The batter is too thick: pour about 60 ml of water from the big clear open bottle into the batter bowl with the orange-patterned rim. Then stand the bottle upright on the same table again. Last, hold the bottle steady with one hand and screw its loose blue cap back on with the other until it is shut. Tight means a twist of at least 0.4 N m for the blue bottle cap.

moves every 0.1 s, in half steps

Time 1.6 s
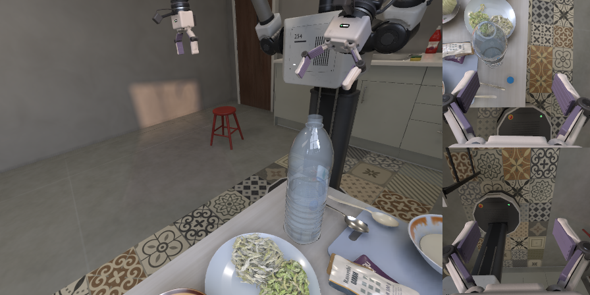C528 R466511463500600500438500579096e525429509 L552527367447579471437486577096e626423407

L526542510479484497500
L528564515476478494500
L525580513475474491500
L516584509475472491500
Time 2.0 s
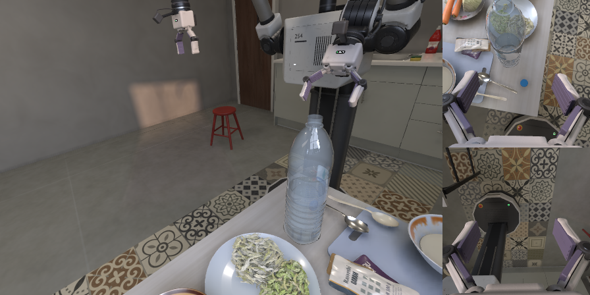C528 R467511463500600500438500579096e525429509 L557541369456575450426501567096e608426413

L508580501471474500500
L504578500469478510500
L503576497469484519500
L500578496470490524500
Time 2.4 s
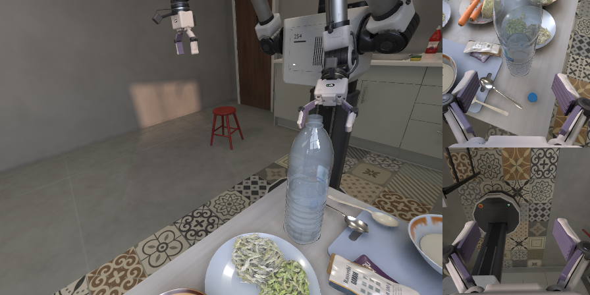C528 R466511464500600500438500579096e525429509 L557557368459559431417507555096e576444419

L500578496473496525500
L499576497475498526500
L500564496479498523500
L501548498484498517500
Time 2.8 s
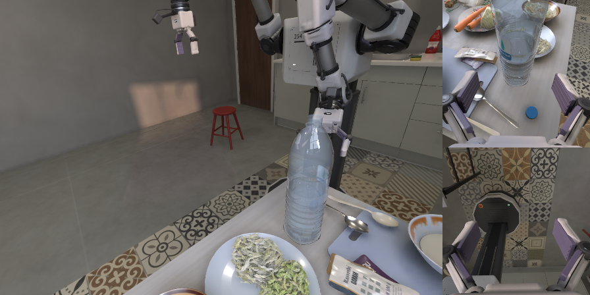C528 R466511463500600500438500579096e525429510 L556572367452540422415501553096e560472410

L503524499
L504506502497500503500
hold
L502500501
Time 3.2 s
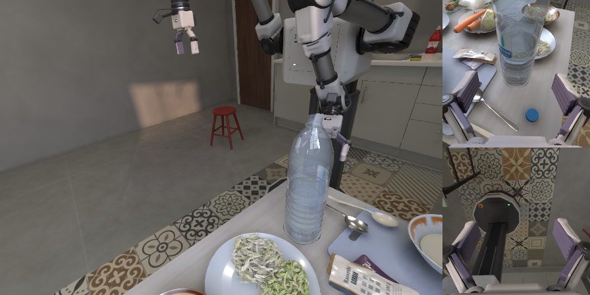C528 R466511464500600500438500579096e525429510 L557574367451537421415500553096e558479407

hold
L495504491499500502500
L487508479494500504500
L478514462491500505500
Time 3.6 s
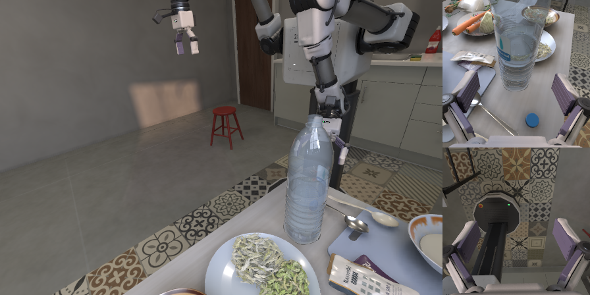C528 R466511464500600500438500579096e525429510 L554575364451535420415500553096e559481405

L468520449489500506500
L465522441490500507500
L463518440490500507500
L467512446
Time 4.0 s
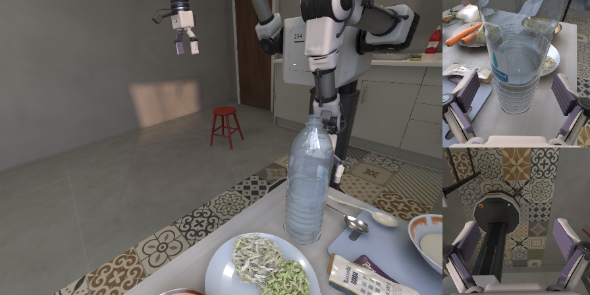C528 R466511463500600500438500579096e525429510 L546579352450527418415500552096e562487394

L469508451497502503500
L474504455
L477502459
L481500465
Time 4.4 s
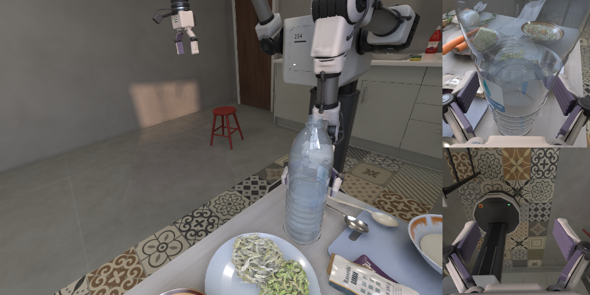C528 R466511463500600500438500579096e525429510 L541581343449525418415500553096e566488388

L484500473
L490500483
hold
hold
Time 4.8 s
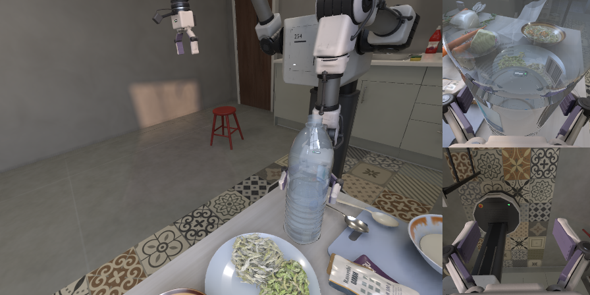C528 R466511463500600500438500579096e525429510 L539581340449526418415500553096e568489386

L501498503500500500460
L501498503500500500460
L501498503500500500460
L502498501500500500460
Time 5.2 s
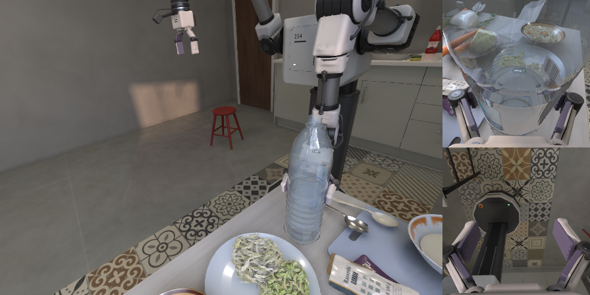C528 R466511464500600500438500579096e525429510 L538581340449526418415500553080e568488386

L502498501500500500490
L502500501500500500490
L502500501500500500490
L503500499500500500490
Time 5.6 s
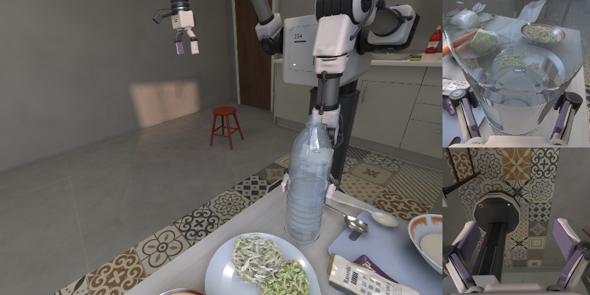C528 R466511464500600500438500579096e525429510 L539581340449525418415500553079e568488386

hold
hold
hold
hold
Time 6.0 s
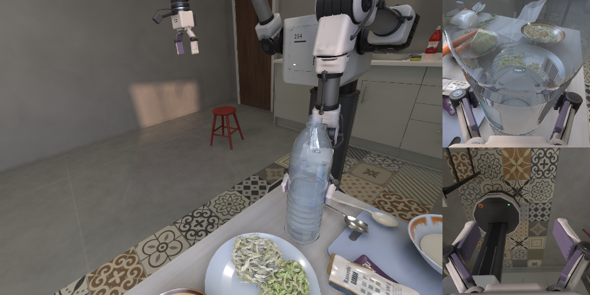C528 R466511464500600500438500579096e525429510 L539581340449526418415500553079e568488386

L502486501
L504470502501498503500
L514452498505496513500
L528446495510494522500
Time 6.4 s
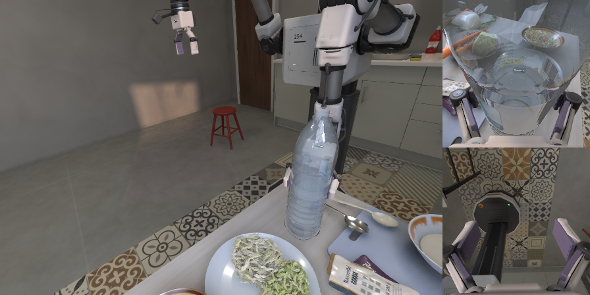C528 R466511463500600500438500579096e525429510 L540576339449526418414494551079e569484386

L538450493513492530500
L542464490514492533500
L540482489516490533500
L537494490518490534500
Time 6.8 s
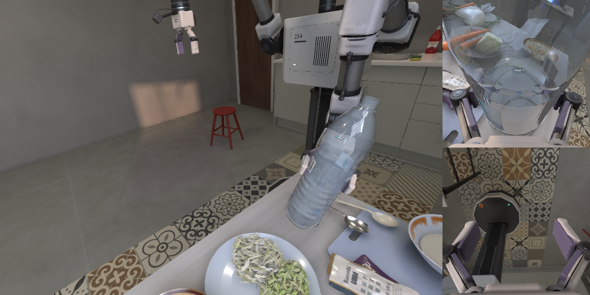C528 R466511463500600500438500579096e525429510 L548570337448524418416468544079e577479379

L536500494519490535500
L535504496519490535500
L534508498520492533500
L531512499521492531500
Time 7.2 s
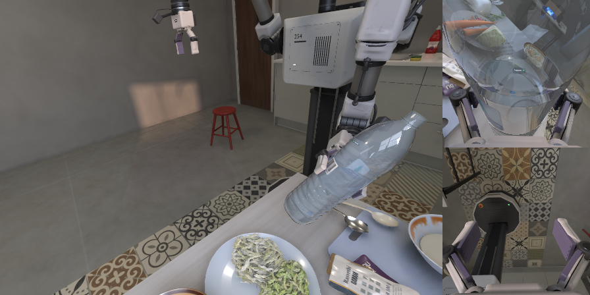C528 R466511463500600500438500579096e525429510 L555572336448524418424443532079e584481372

L530514500523492532500
L528518501522492534500
L525522502523494532500
L522524501523494532500
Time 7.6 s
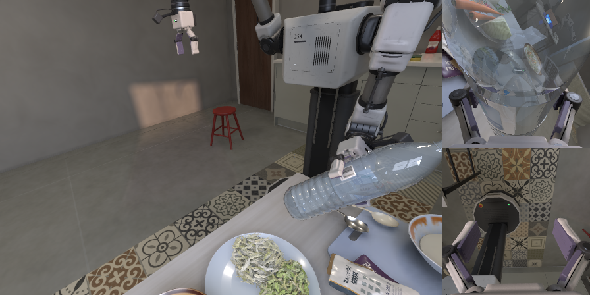C528 R466511463500600500438500579096e525429510 L560577335446525419438423518080e589486366

L521528503525494533500
L518530504525494533500
L518534504525496533500
L514534502525496533500
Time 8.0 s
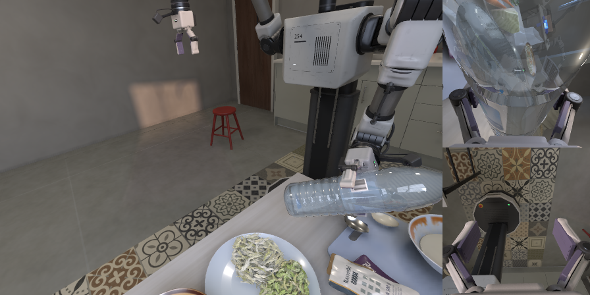C528 R466511463500600500438500579096e525429510 L563585335443526422457410501080e593493362

L514534502523498532500
L511528500519500531500
L508516501515500526500
L505502502511500520500
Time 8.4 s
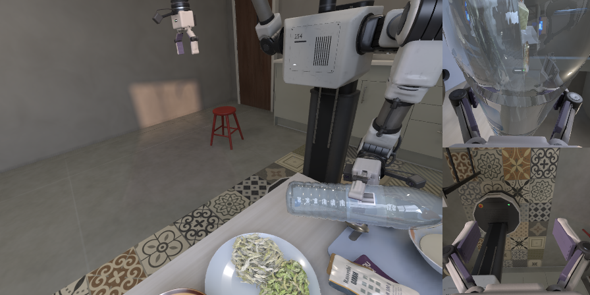C528 R467511463500600500438500579096e525429510 L565591335439524425476404489080e596501359

hold
hold
hold
hold
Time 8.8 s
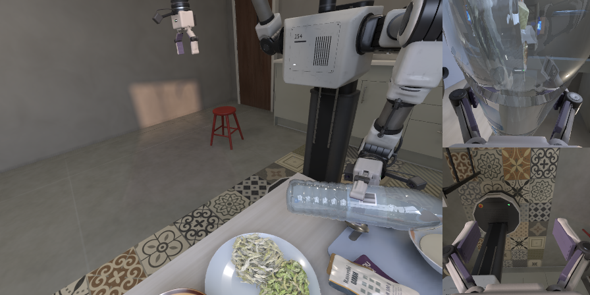C528 R466511463500600500438500579096e525429510 L565591335438524425478403488080e597501359

L500494504501500503500
hold
hold
L501494503
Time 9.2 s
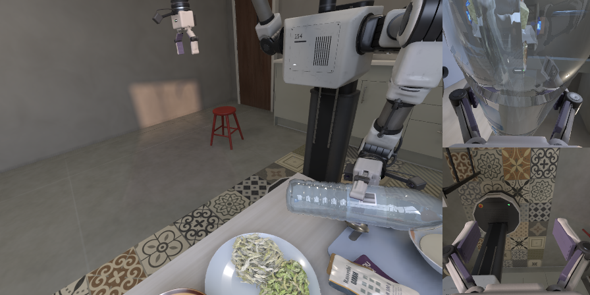C528 R467511463500600500438500579096e525429510 L565591335438524425478403488080e597501359

hold
hold
hold
hold
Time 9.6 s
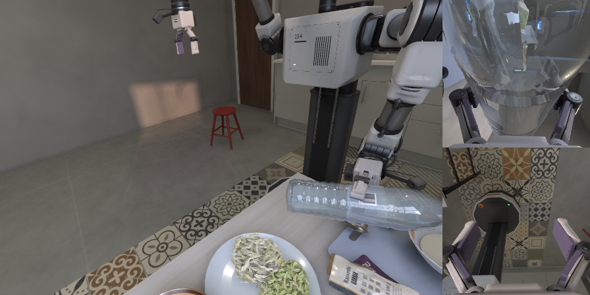C528 R467511463500600500438500579096e525429510 L565591335438524425478403488080e597501359

hold
hold
hold
hold
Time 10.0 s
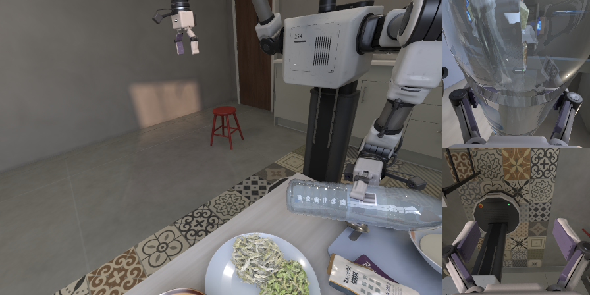C528 R467511463500600500438500579096e525429510 L565591335438524425478403488080e597501359

hold
hold
hold
L500486504503500508500
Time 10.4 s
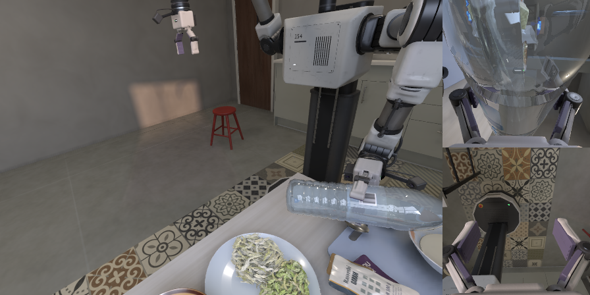C528 R467511463500600500438500579096e525429510 L565591335438524425478403488080e597501359

L500478504505500513500
L500472504506500516500
L500472504507500514500
L501476503506500511500
